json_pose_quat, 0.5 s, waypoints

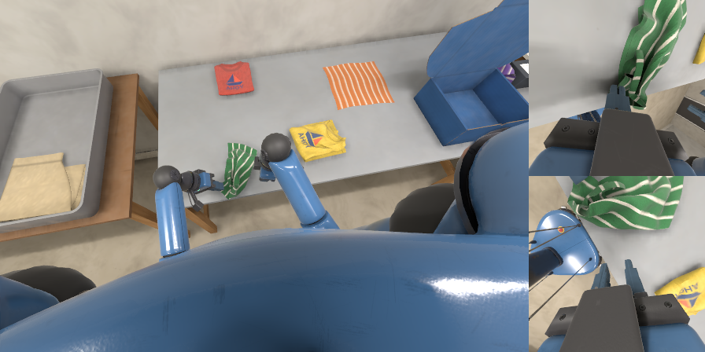R 391 -76 904, 14 10 -99, 96 -27 11, 30. L 406 97 830, 9 -54 -84, -7 -84 54, 2. Base. Camera 88 -12 1594, 39 -8 -92, -20 -98 0
{"right": {"position": [0.391, -0.076, 0.904], "rotation": [0.003, 0.793, 0.603, 0.086], "gripper": 0.030}, "left": {"position": [0.406, 0.097, 0.830], "rotation": [0.281, 0.958, -0.023, 0.052], "gripper": 0.002}, "base": [0.000, 0.000, 0.000]}

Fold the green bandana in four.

{"right": {"position": [0.406, -0.063, 0.904], "rotation": [-0.022, 0.851, 0.518, 0.082], "gripper": 0.036}, "left": {"position": [0.406, 0.099, 0.829], "rotation": [0.311, 0.949, -0.022, 0.057], "gripper": 0.003}}
